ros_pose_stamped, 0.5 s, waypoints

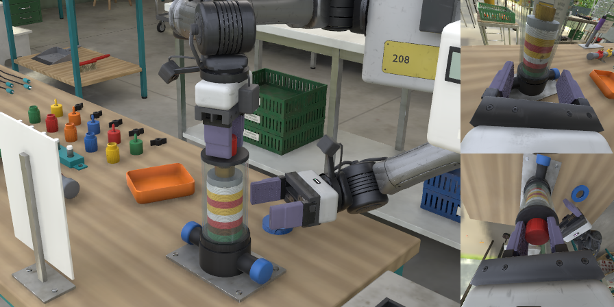R 638 -179 218, 0 0 -100, -99 -13 0, 35. L 582 -133 100, 75 -66 0, -66 -75 0, 74. Base. Camera 1366 242 582, -79 -45 -41, -49 87 0
right_pose: {position: {x: 0.6377, y: -0.1794, z: 0.2179}, orientation: {x: 0.752, y: -0.660, z: 0.001, w: 0.001}}
right_gripper: {position: 0.0348}
left_pose: {position: {x: 0.5823, y: -0.1325, z: 0.0997}, orientation: {x: 0.662, y: -0.251, z: 0.661, w: 0.249}}
left_gripper: {position: 0.0740}
base: {forward: 0.0000, left: 0.0000, turn_left: 0.000}

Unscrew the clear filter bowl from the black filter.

right_pose: {position: {x: 0.6377, y: -0.1793, z: 0.2193}, orientation: {x: 0.988, y: -0.152, z: 0.001, w: 0.000}}
right_gripper: {position: 0.0000}
left_pose: {position: {x: 0.5822, y: -0.1324, z: 0.1006}, orientation: {x: 0.662, y: -0.252, z: 0.661, w: 0.249}}
base: {forward: 0.0000, left: 0.0001, turn_left: 0.000}
